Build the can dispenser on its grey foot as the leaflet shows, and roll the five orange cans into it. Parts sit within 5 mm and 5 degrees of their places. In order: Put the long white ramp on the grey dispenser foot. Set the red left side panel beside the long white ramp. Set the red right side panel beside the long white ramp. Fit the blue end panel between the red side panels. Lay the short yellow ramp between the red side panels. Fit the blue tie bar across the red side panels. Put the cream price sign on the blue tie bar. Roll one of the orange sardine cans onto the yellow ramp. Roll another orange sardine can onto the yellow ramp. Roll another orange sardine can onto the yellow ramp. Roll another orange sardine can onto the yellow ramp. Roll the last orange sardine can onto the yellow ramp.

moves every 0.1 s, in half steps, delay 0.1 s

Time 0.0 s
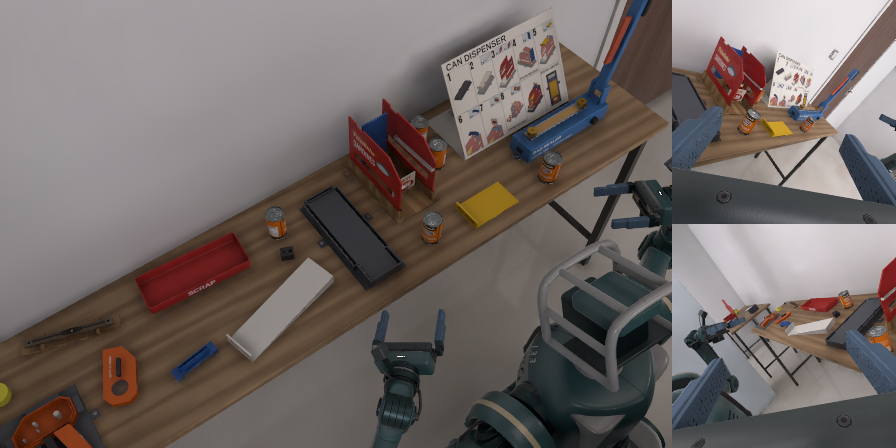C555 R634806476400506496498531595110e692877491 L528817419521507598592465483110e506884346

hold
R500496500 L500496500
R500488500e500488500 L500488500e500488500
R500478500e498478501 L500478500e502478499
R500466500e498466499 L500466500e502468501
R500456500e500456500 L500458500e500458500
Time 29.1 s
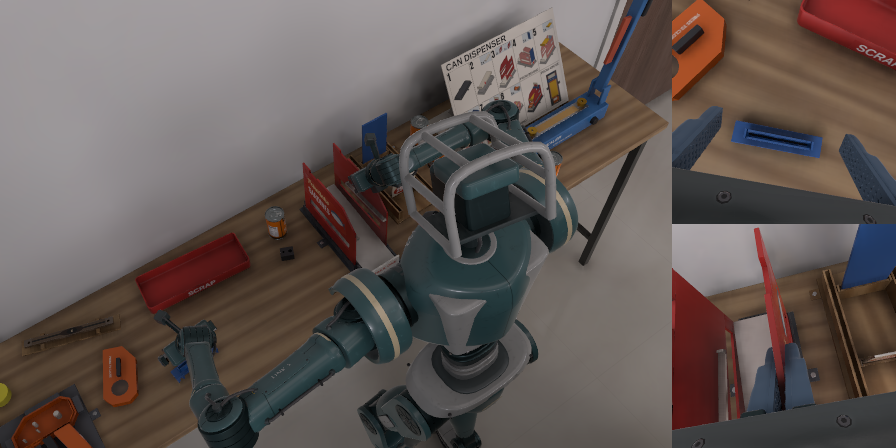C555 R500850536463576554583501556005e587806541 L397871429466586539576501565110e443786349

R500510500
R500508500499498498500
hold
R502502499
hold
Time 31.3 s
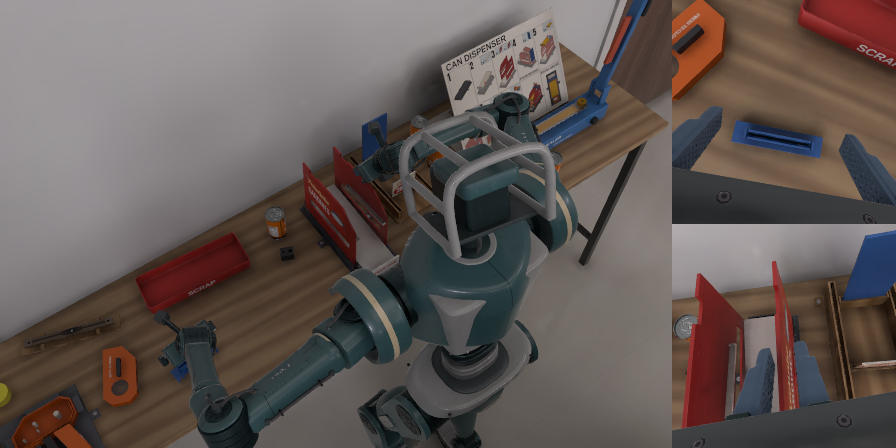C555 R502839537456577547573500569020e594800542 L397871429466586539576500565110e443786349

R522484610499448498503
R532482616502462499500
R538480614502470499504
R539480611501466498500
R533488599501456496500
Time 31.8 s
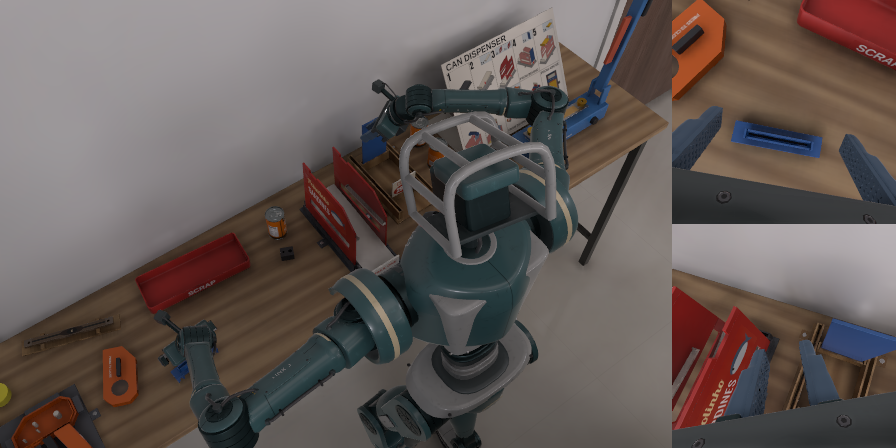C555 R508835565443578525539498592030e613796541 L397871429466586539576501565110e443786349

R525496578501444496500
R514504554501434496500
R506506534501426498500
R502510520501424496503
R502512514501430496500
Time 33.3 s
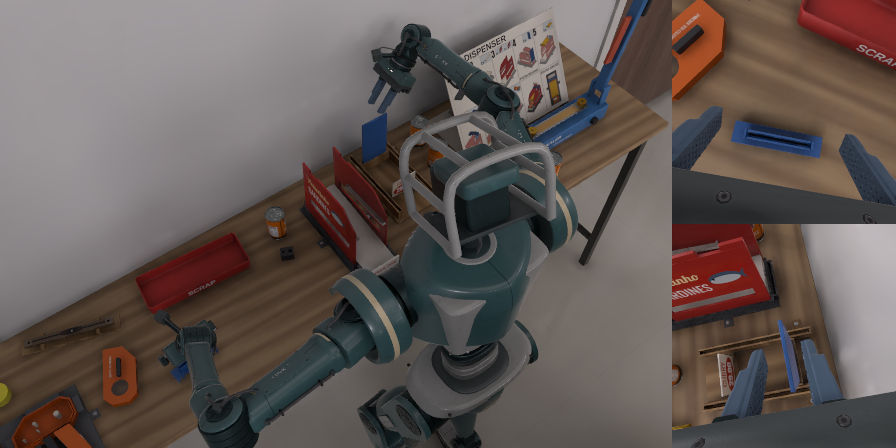C555 R514837586452582469444499583033e584796542 L397871429466586539576501565110e443786349

R502558499
R500560500500500500487
R498550501
R498534501500500500471
R500518500
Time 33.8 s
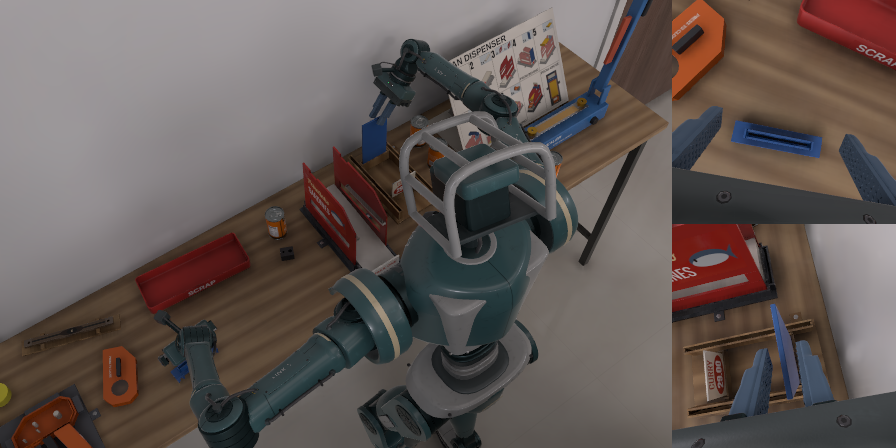C555 R514850585453582469444499583020e584802541 L397871429466586539576501565110e443786349

hold
hold
hold
R500482500
R500462500
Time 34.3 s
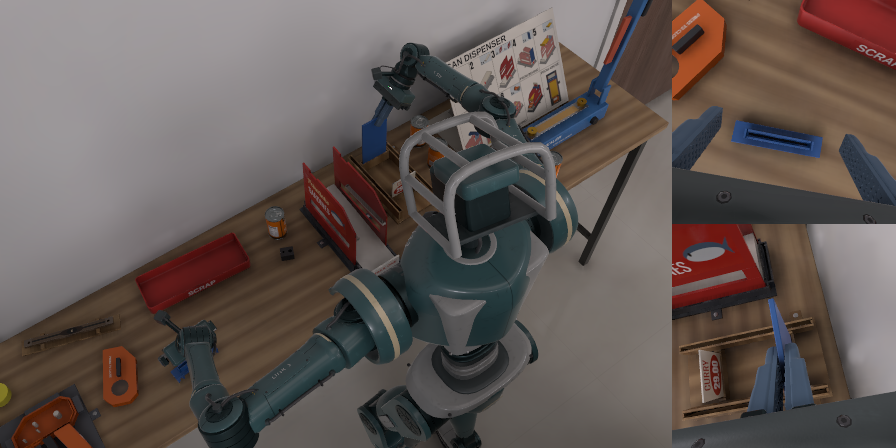C555 R514852585453582469444499583005e583803541 L397871429466586539576501565110e443786349

R497446497
R489446491
R461460474502500499500
R432474453
R408482435501500498500
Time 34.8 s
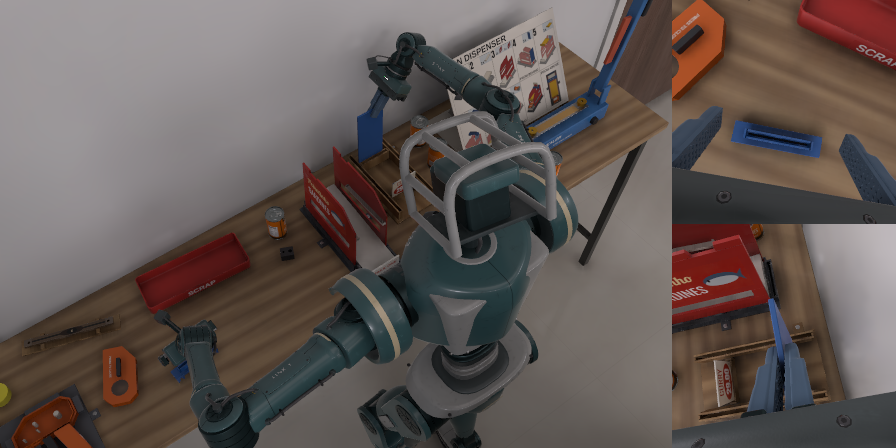C555 R509840582453583470444499583005e584798542 L397871429466586539576501565110e443786349

R400480429501500496500
R397480428
R398480430503500497500
R400482429503500497500
R404486430503500497500
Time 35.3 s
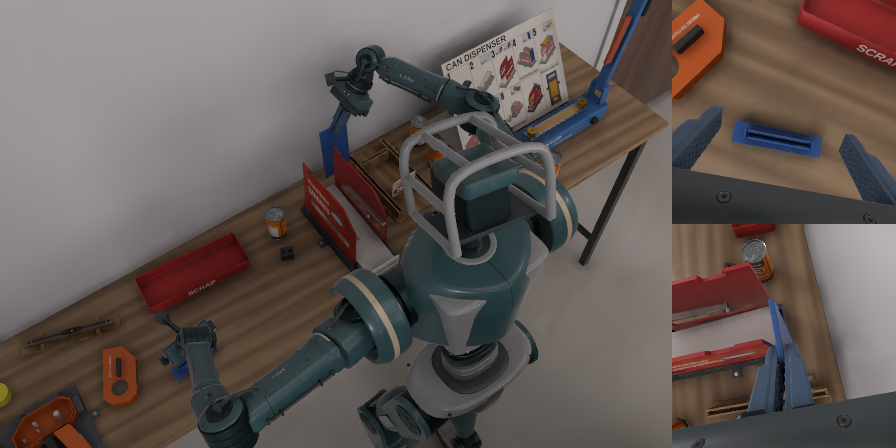C555 R483836564456585471444499583005e572796539 L397871429466586538576501565110e443786349

R432510445501500498500
R461534461501500498500
R490548480
R503544489
R505526496
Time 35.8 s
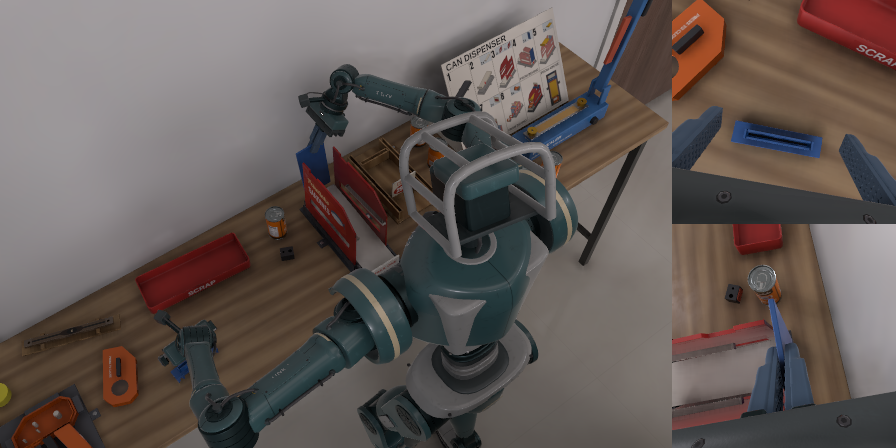C555 R471841553458586472444499583005e561797535 L397871430466586539576501565110e443786349

hold
hold
hold
R502502499
R501506498
R501510496
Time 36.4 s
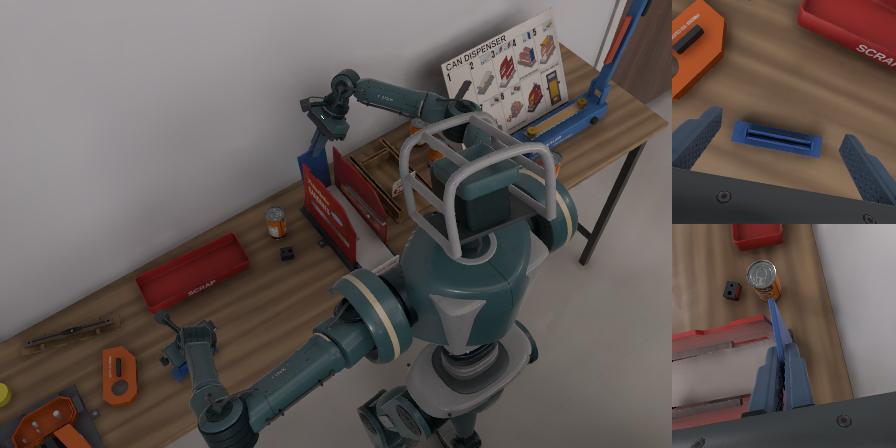C555 R471844552457586472444499583005e563799535 L397871429466586539576501565110e443786349

R499510496
R499510498
R500510500
R500508500499500502500
R503508503497500503500
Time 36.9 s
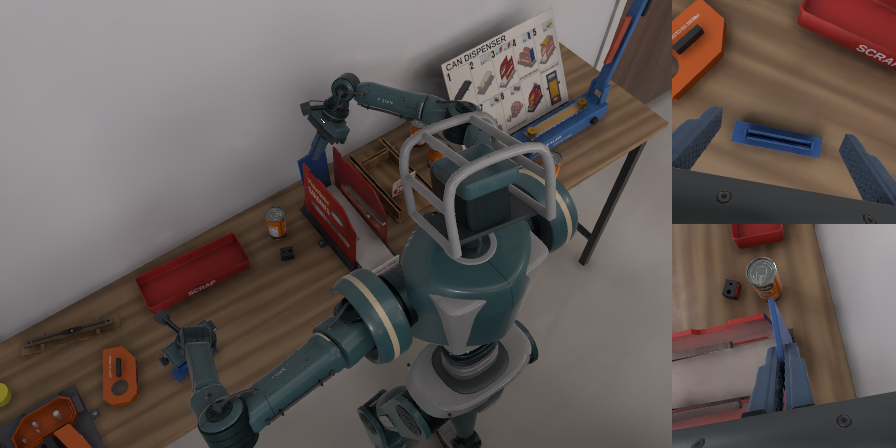C555 R471846552457586472444499583005e563800535 L397871429466586539576501565110e443786349

R506506505497500503500
R507506504497500505500
R507506504497500505500
R507506504497500503500
R505506503497500503500
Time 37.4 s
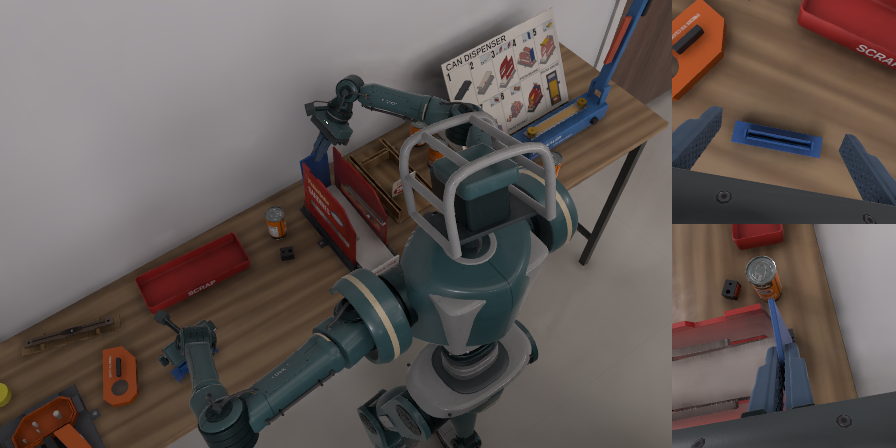C555 R473848553454584470444499583005e565803536 L397871429466586539576501565110e443786349

R505508503
R505508503499500502500
R502510501
R500510500
R500510500
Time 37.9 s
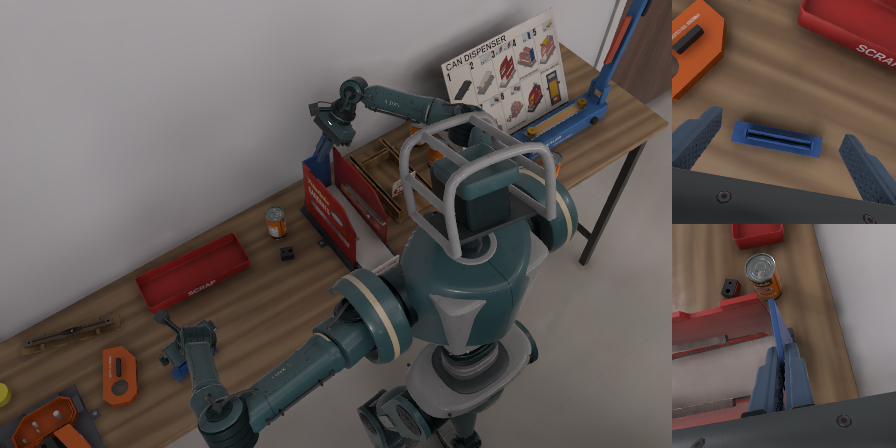C555 R474850553453582469444499583005e567805536 L397871429466586539576501565110e443786349

R502508501
hold
hold
hold
R500504500500500500516
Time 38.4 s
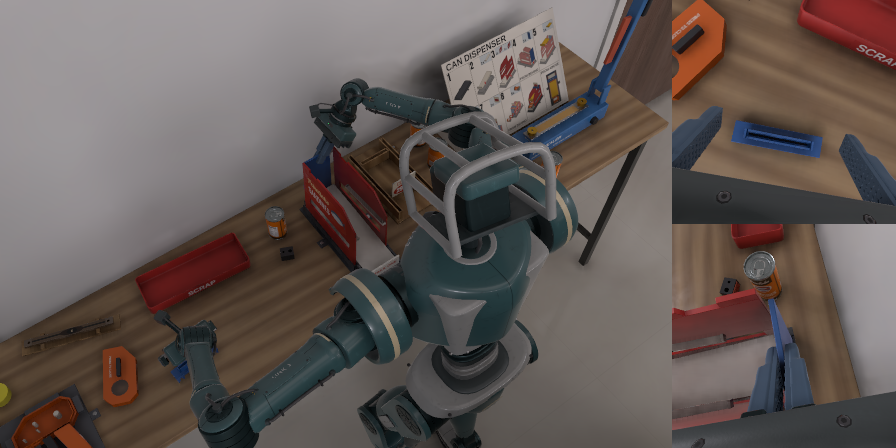C555 R474852553452582469444499583005e567805536 L397871429466586539576501565110e443786349

hold
hold
hold
hold
hold
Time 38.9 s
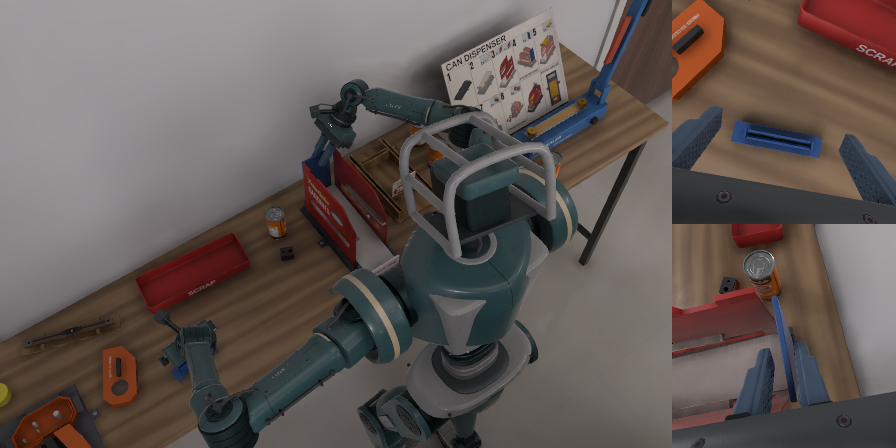C555 R474852553452582469444499583021e567806536 L397871429466586539576501565110e443786349

R502488501
R507470504e507476508
R515448508e518468511
R526434509500502500500
R547440505499512498500
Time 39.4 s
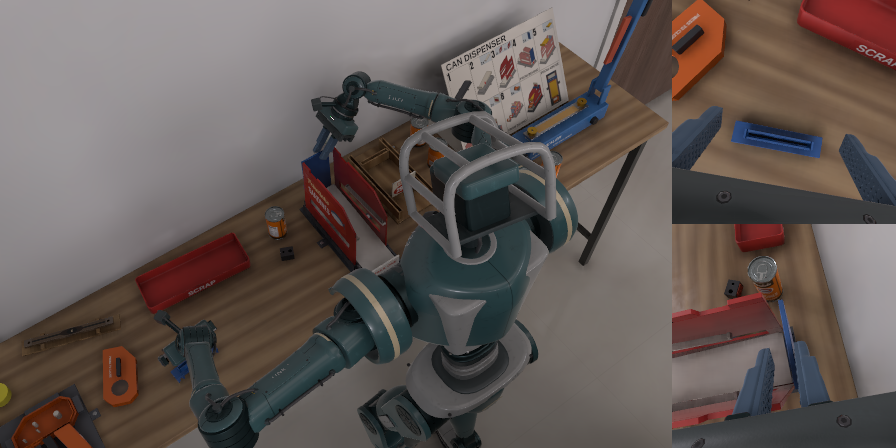C555 R476845554452582469444499583021e569802537 L397871429466586539576501565110e443786349

R576464494499524496500
R599492483498534494500
R613508479498542494500
R617522480498552492504
R618538482495564491500
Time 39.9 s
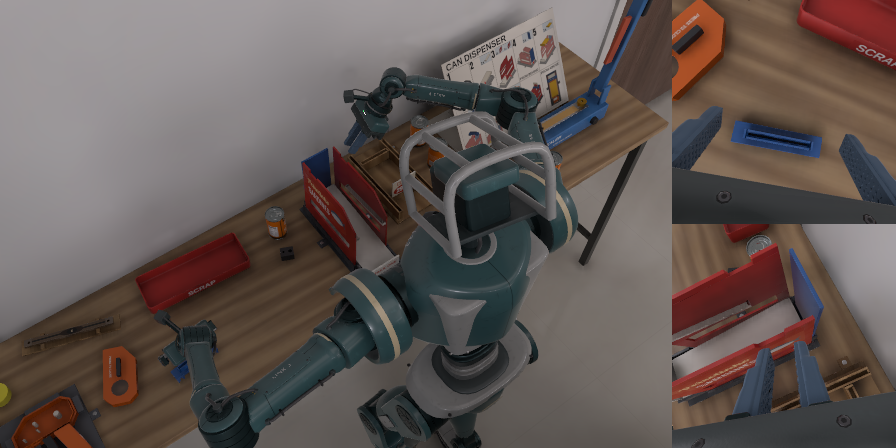C555 R498839552448584483470501595021e595798543 L397871430466586539576500565110e443786349

R614552483495572491507
R613558486497576490500
R612558484497574490500
R611560482497568490500
R613560481497562490504
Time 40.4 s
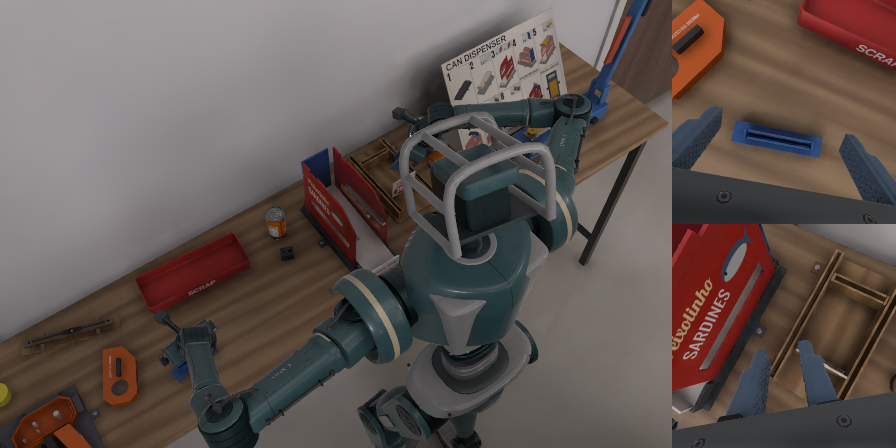C555 R528853549453587514532503595028e626798536 L397871429466586539576500565110e443786349

R611560480497556490500
R610560478498552492500
R611562473498546494500
R605560475498540494500
R593552477498532494500
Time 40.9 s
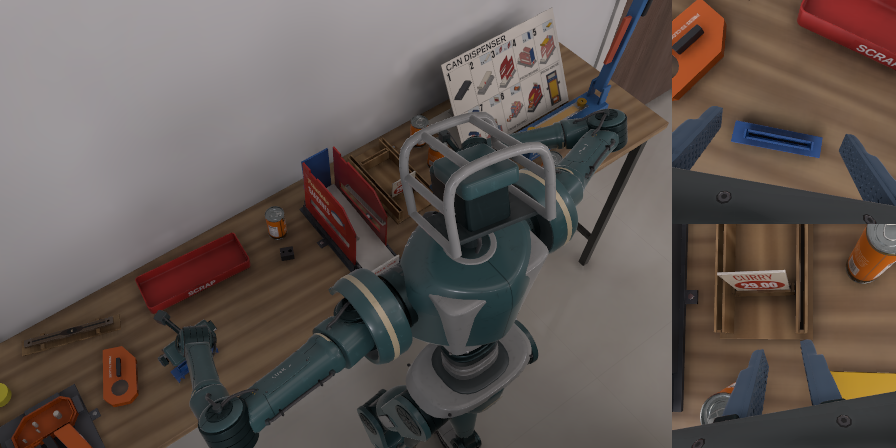C555 R557868543469590530571501570032e645799525 L397871429466586539576500565110e443786349

R576544482499526496500
R556532485499518498500
R535520490499510498500
R515508495
R504502499
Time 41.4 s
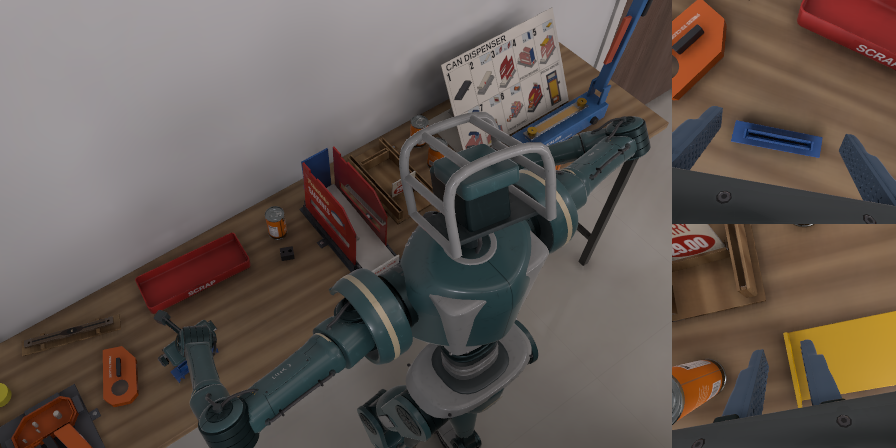C555 R573877539477591535582499557032e654797516 L397871429466586539576501565110e443786349

hold
hold
R500520500
R501540498
R501556498
R501558498500500500488
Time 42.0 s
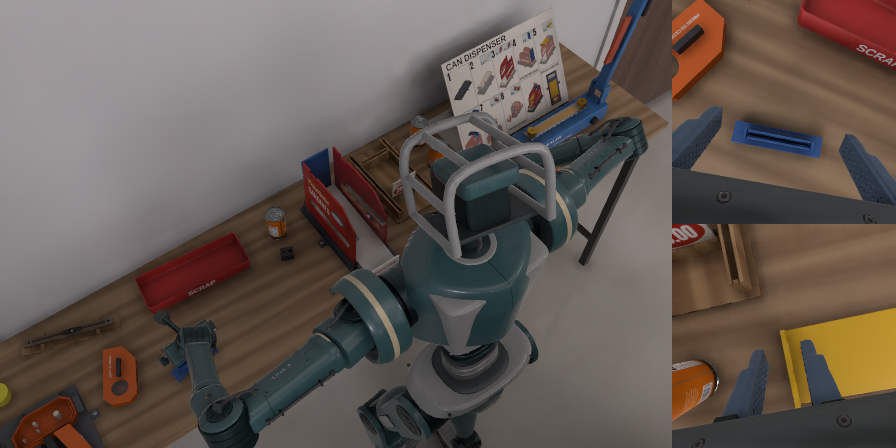C555 R573882539477591535582499557032e653798517 L397871429466586539576501565110e443786349

R500550500
R501536502500500500473
R500520500
hold
hold
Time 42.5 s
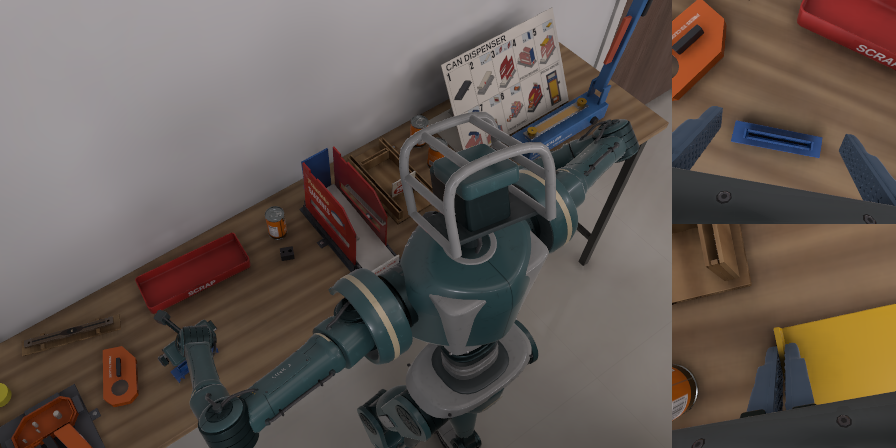C555 R573892539477591535582499557005e650803520 L397871429466586539576501565110e443786349

R500480500
R496454501
R486424508500494500500
R473406516500486500500
R462392526498480501500
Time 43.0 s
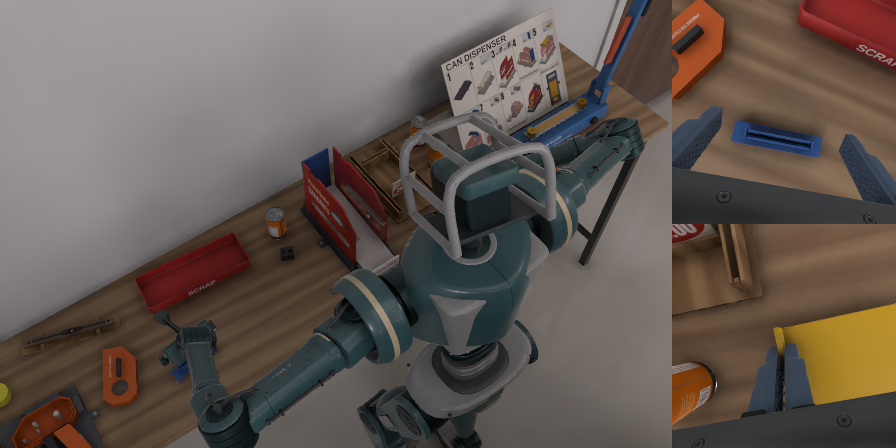C555 R571881540477591534581499559004e652800518 L397871429466586539576501565110e443786349

R454384528498476501500
R447382524498472501500e487480519
R440384516498468501500
R427392499498460501500
R417406479498450501500
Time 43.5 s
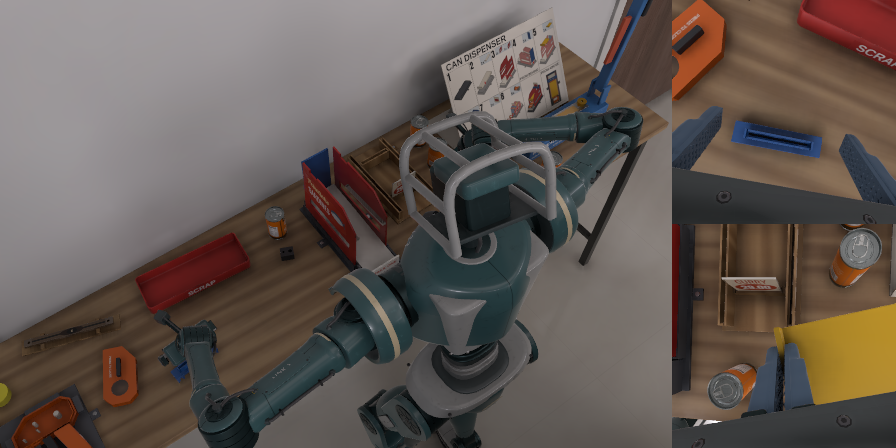C555 R558851545469592525564501576004e650794520 L397871429466586539576501565110e443786349

R405426453498444501500
R399444434496440501500e419490559
R397458420496436501500
R398466415496436501500
R399470411496434501500
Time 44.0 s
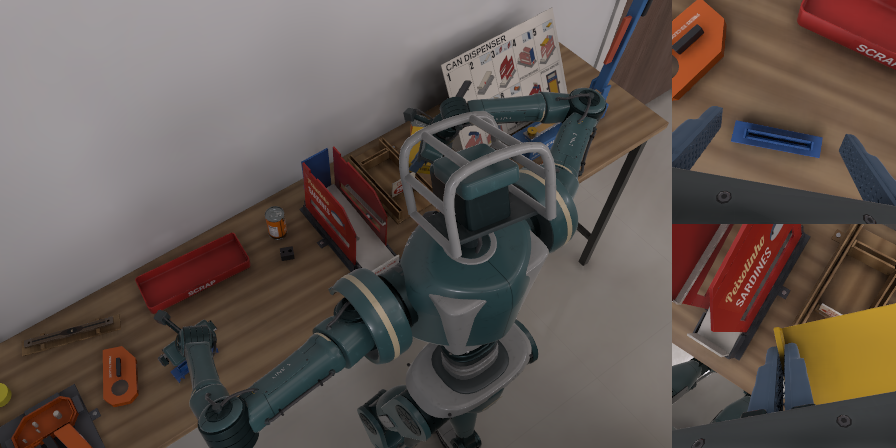C555 R533835530461592503517504599004e631792534 L397871429466586539576501565110e443786349

R401472411496434501500
R405476411496434501500e375492529
R412482413496434501500e378494517
R428492427496442501500e398502507
R446502443496454501500e416506500
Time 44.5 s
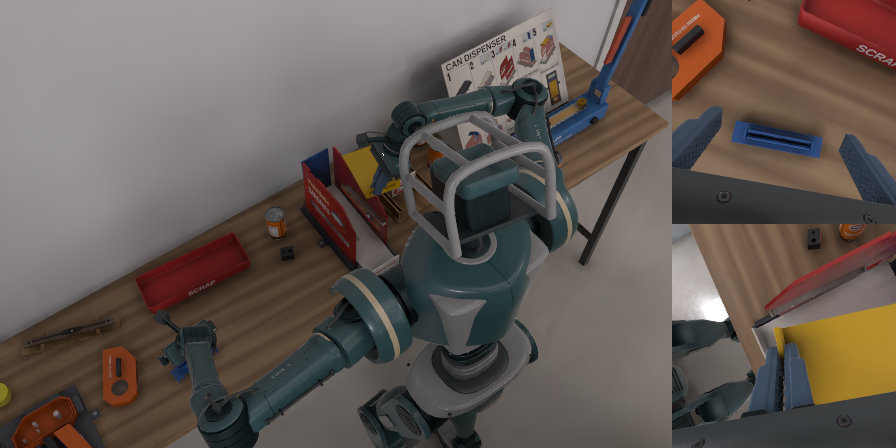C555 R508829507467592478459507591004e599791543 L397871429466586539576501565110e443786349

R468518468499474502500
R488530487499490502500
R499522496
R500508500500500500500
hold
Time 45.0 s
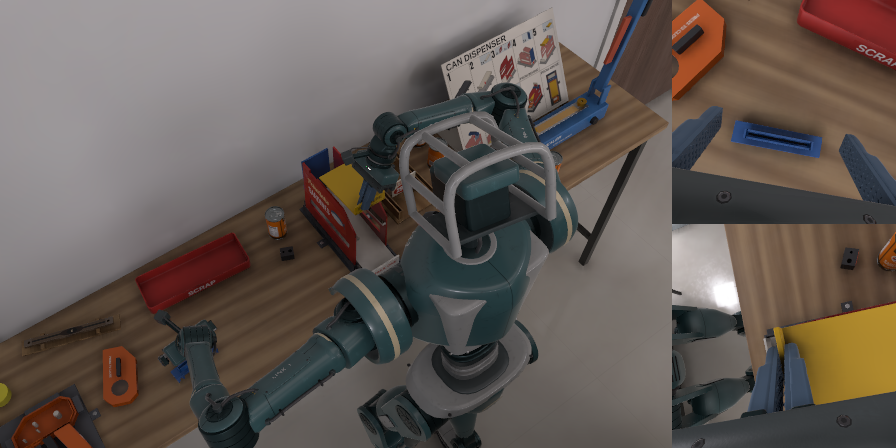C555 R502833500470591471444508582004e588794542 L397871430466586539576501565110e443786349

hold
R503504503507500489500
R506508505515502481500
R503512503515502481500
R502516501511500486500
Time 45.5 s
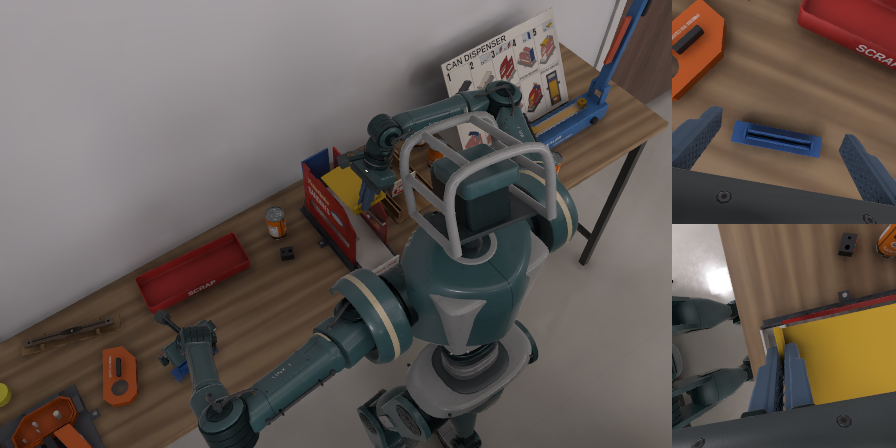C555 R503835501478595477445508583004e585792542 L397871429466586539576501565110e443786349

R498516499
R493512496
R488508493501500502500
R489508493499500504500
R494514495495500510500
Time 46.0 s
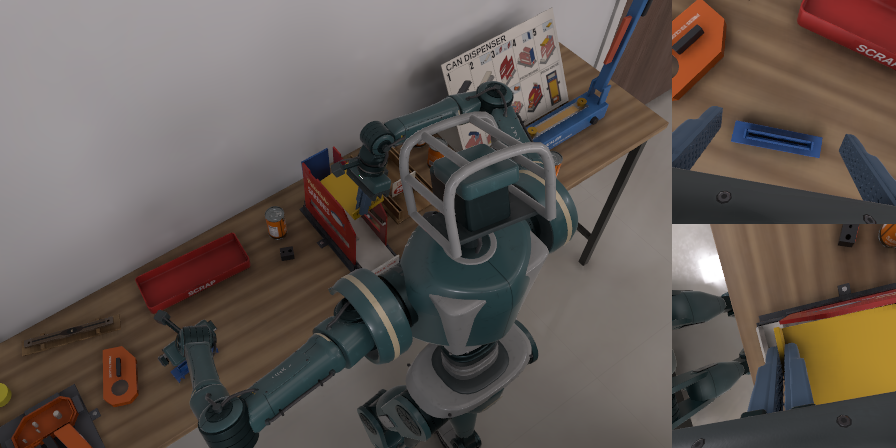C555 R501838500482596480445507583004e580792541 L397871429466586539576501565110e443786349

R499524498490500515500
R505534503490500515500
R506544505491502511500
R505554503492500507500
R502558501492500502500
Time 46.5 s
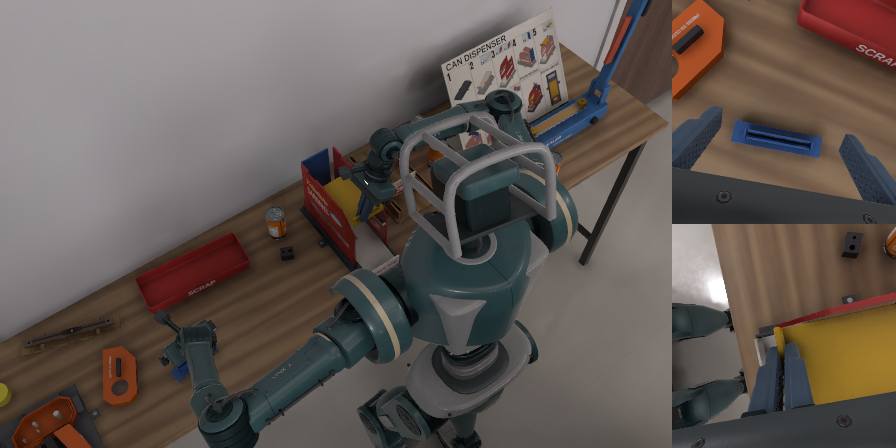C555 R501846500472592472445508583004e586799542 L397871429466586539576501565110e443786349

R501548502494500500500
R500534500
R500522500
R500514500
R499508502
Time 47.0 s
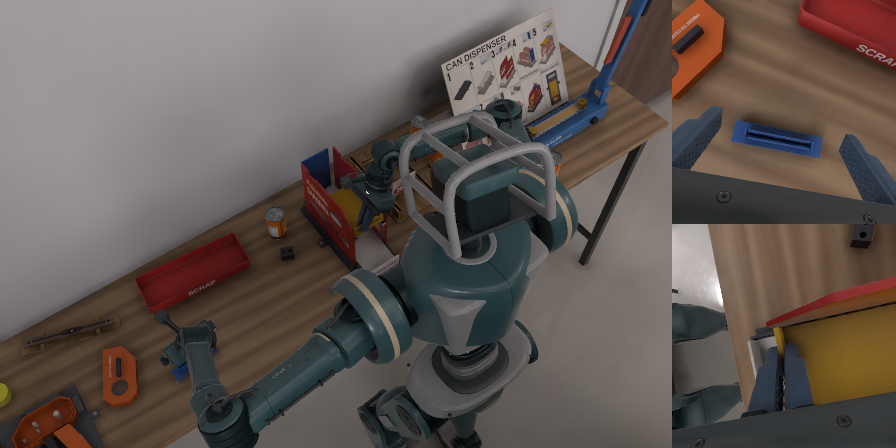C555 R502857500472591469445511583004e588806541 L397871429466586539576501565110e443786349

R499506502502500501500
R500508500504500501500
R502508499505500503500
hold
R500502500
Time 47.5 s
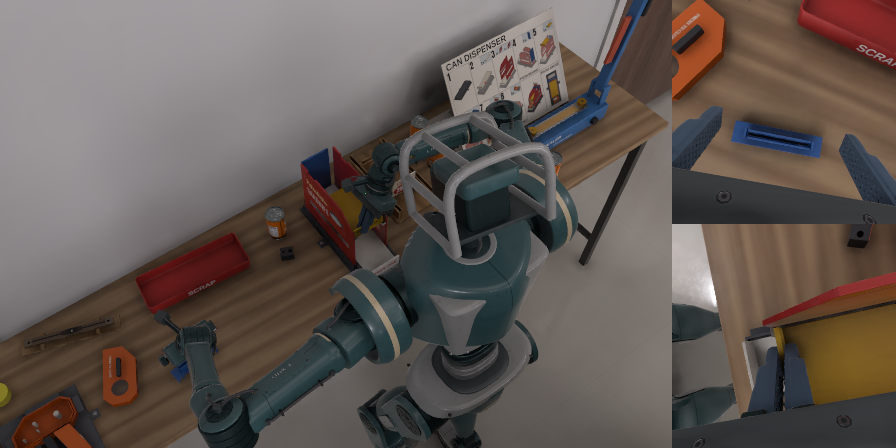C555 R502858501470591472444507583004e589806541 L397871429466586539576501565110e443786349

hold
hold
hold
hold
L502524501
L504548501499500498500
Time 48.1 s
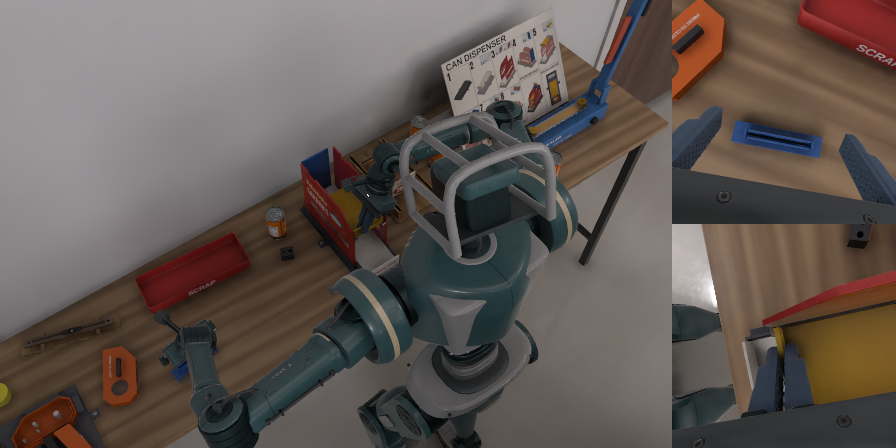C555 R502858501470591471444508583004e589807541 L397871429466586539576501565110e443786349

L504568501
L502572499500500500495
L502562501
R500502500500500500516 L502546499500498500460
L500522500500498500460
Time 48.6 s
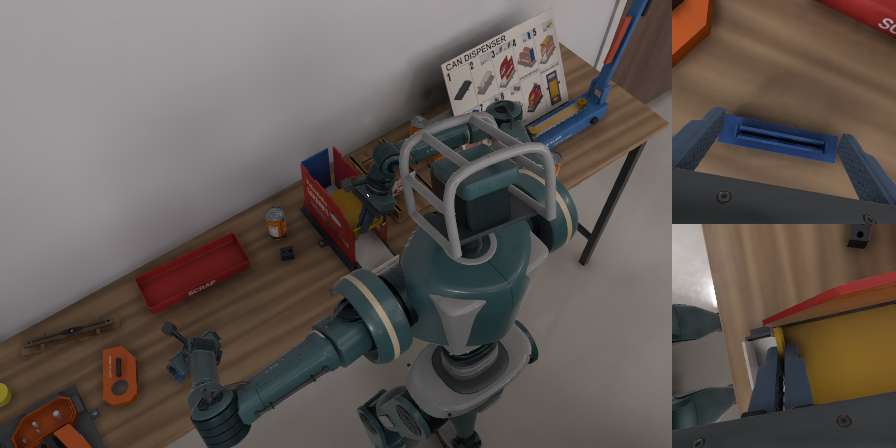C555 R502858501470591471444508583004e589807541 L398886430467586539576500565105e438791355

L499508498500500500460
L498502499500500500460
R500500500 L498502499498500501490
L498502499498500501490
L499502498500500500490
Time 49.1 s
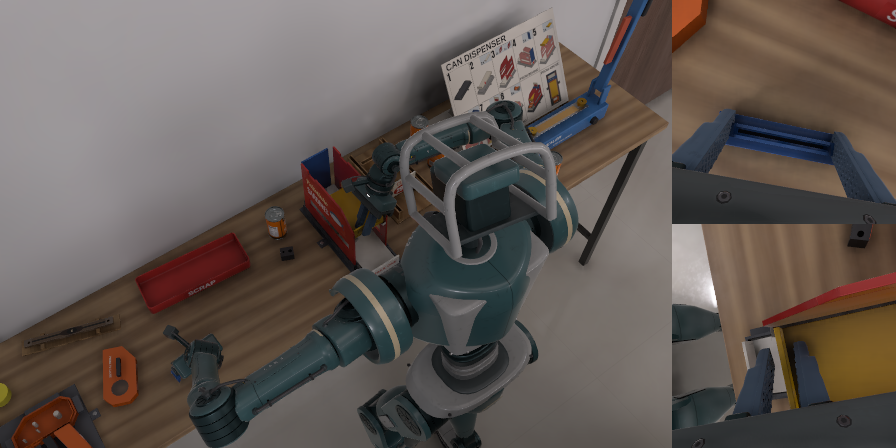C555 R502859501470591471444508583020e589807541 L398889430467586539576500565088e437792356

hold
hold
hold
hold
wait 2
R500478500 L502480501
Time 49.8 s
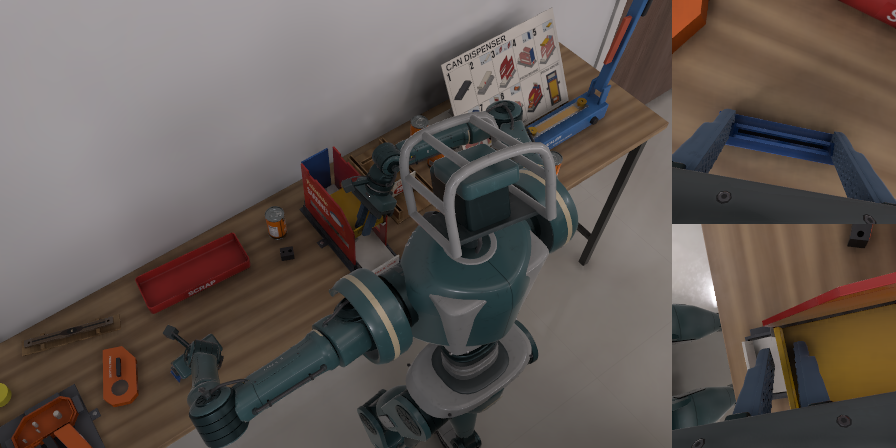C555 R502859501470591471444508583020e589807541 L398889430467586539576499565088e437792356

R501452504 L506456507
R511428517501500502500 L524438532
R526418538499502504500 L549434559500502500500
R539414561498502507500 L566434581
R549424580497500509505 L575436591500504500500
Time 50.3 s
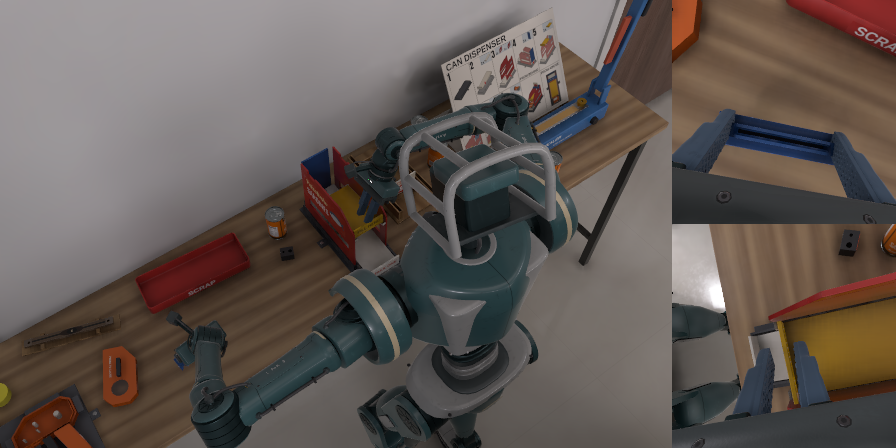C555 R504846504468591472445507583020e593801542 L403878436467586539576500565088e439789354

R554462590496500514500e593490491 L578438596
R553506595495500518509e599510483 L577438598499504498500
R549550594494500521500e585530477 L577438598
R544574591495500518500e568536476 L576440596500504500500e460520589
R544586591496500514500 L575442599500504500500
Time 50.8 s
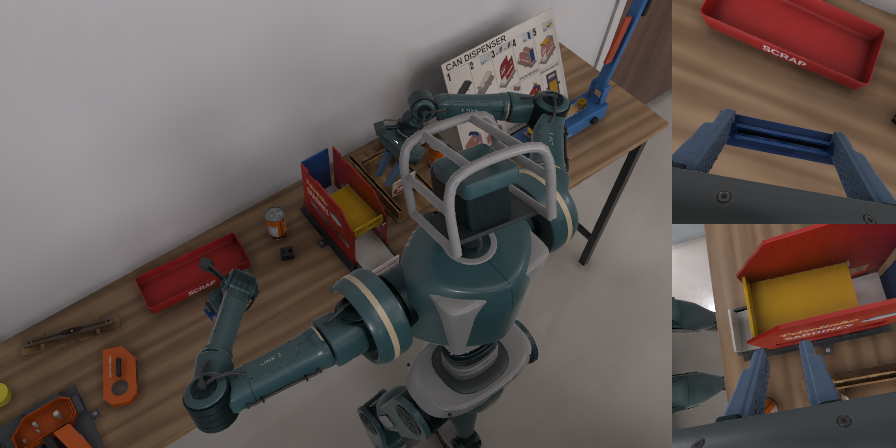C555 R517840527457584468444503583030e615800540 L422862460468586539577500563088e432795365

R544586591497500511500 L574442601
R542580586498500509500 L574444601499504498500
R538570579500500506500 L572444604
R528552559 L572446602500504500500e494490635
R518538540501500502500e496512499 L572446604500504500500
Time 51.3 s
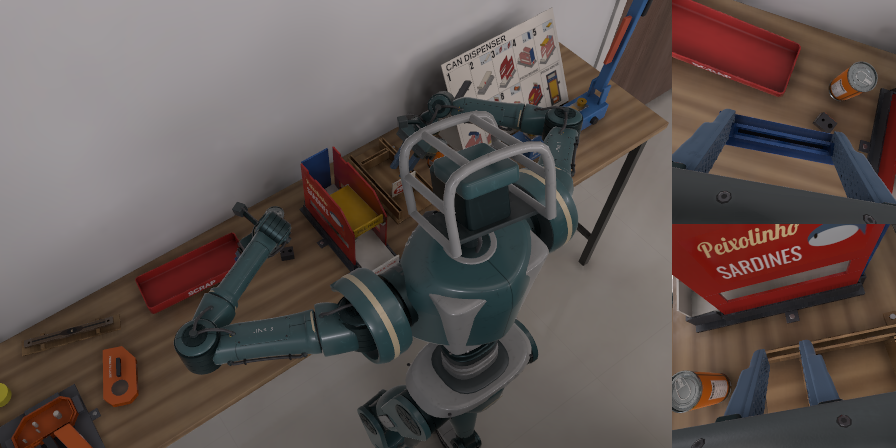C555 R528861550449579466444500583030e623809536 L441847486469586540579500561088e424798396

R510520520 L574446603502504499500
L577448605502504499500
L577460605500504500500
L578466608500504500500
L582474607502504499500
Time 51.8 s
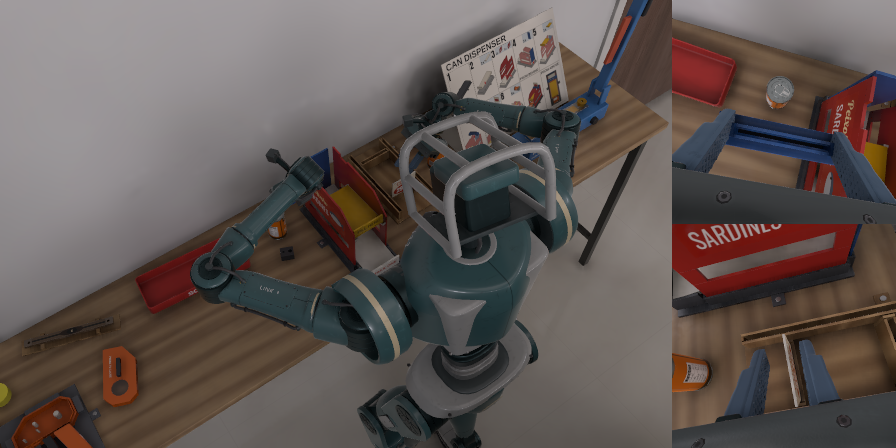C555 R531866555448578466444499583030e623810535 L459834513470586541581500559088e429793431

L581482605502506499500
L575492597
L564500583
L541518553
L516530525502502501500
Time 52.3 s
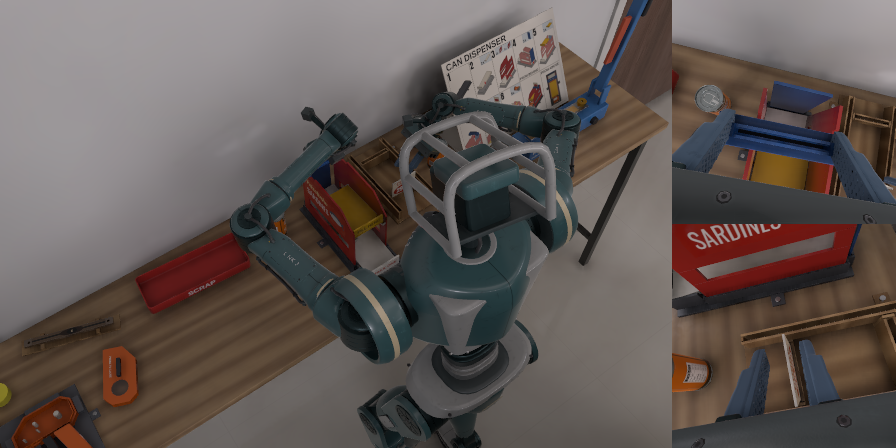C555 R531866555448578466444499583030e623810535 L479830539471586542582500557088e447791457

L500526506
hold
hold
hold
L499502498
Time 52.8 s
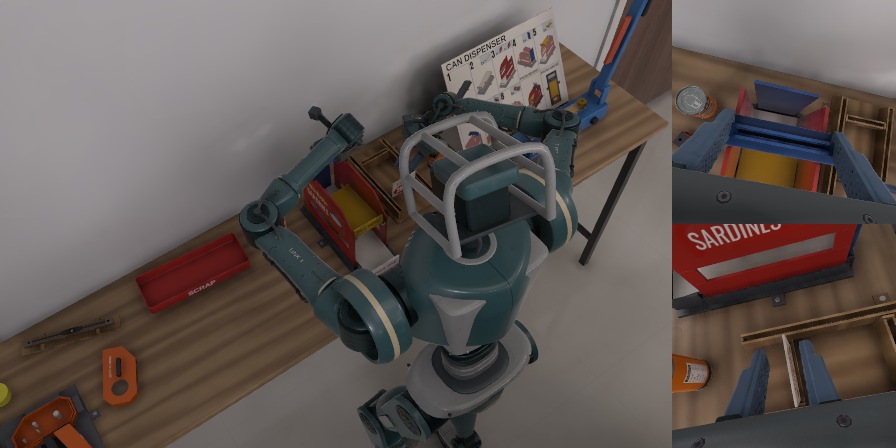C555 R531866555448578466444499583030e623810535 L481834542471585543583500556088e450793459

L499506498
L501510498501500502500
L502512499
L502512499
L500512500
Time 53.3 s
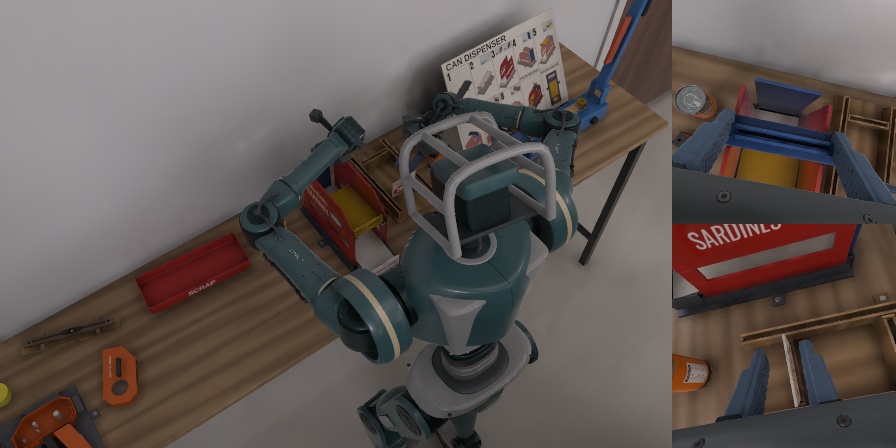C555 R531866555448578466444499583030e623810535 L481836541470585543583501556088e450794459

L500512500
L500510500
L500510500
L500512500
L500512500
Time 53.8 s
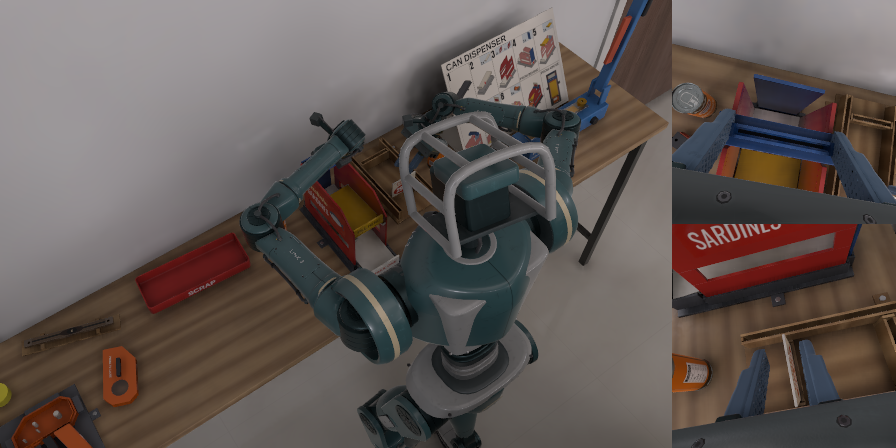C555 R531866555448578466444499583030e623810535 L481839541470585543583501556088e450795459

L500512500
L500512500
L500512500
L498508501
hold
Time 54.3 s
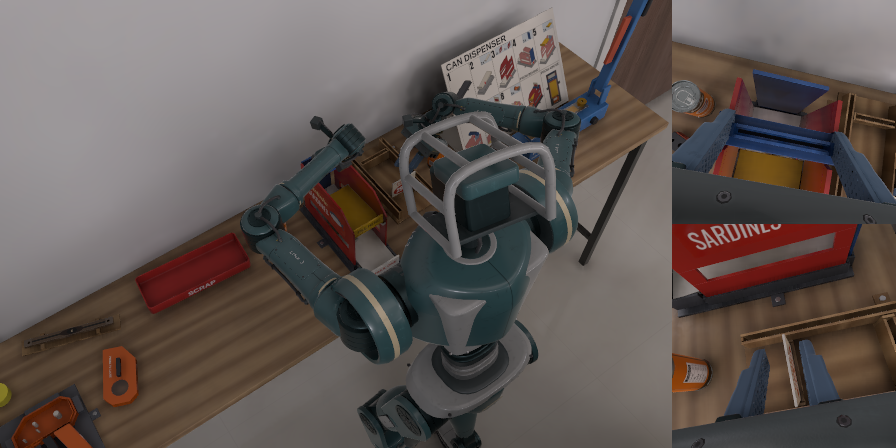C555 R531866555448578466444499583030e623810535 L481842541471585543583500556088e450797459

L498502501
hold
hold
R500520500
R500540500501500502500
R500558500
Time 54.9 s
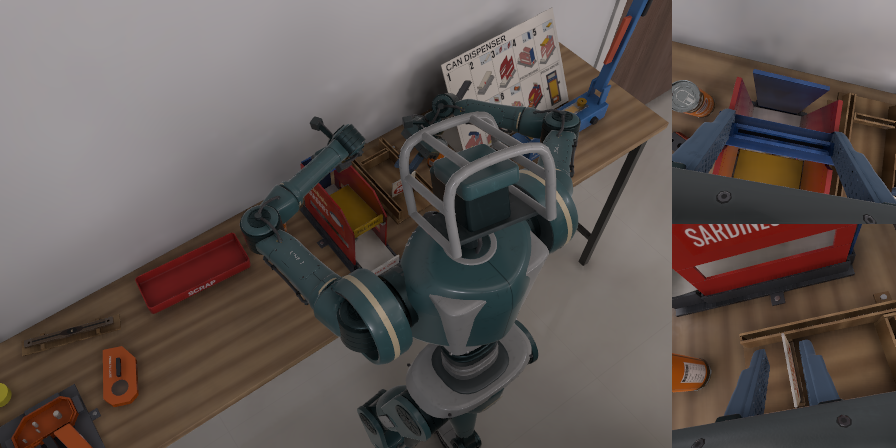C555 R531868555448578466444499583030e622811535 L481842541471585543583500556088e450797459

R500560500500500500490
R498552501
R498538501500500500472 L500502500500500500516
R498522501
R502508499 L500502500
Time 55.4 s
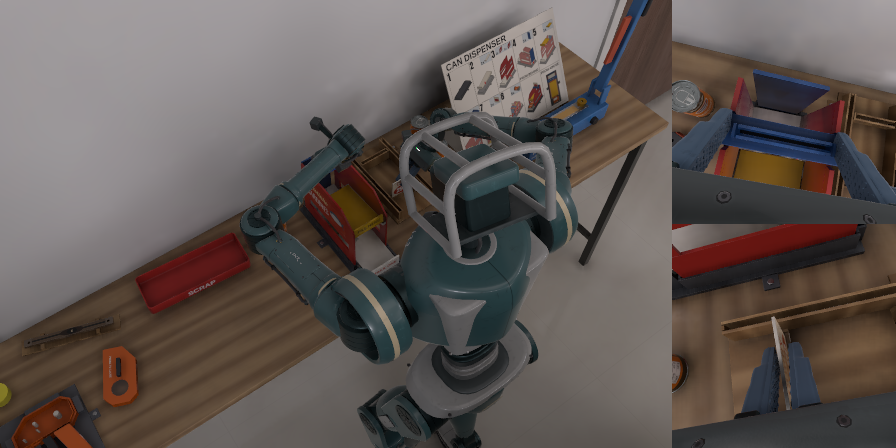C555 R531881555448578466444499583007e620816535 L481842541471585544583500556098e450797459

hold
hold
hold
R500480500 L501482498
R498456501 L501460496
R494434502 L489436499502506501500
